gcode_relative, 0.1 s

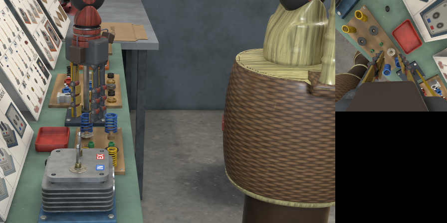R 532 202 84, 1 0 -100, 92 -38 0, 43. Camera 225 1397 534, 9 -94 -34, -99 -11 5

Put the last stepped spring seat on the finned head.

G91 G1 X0.8 Y0.2 Z-10.2
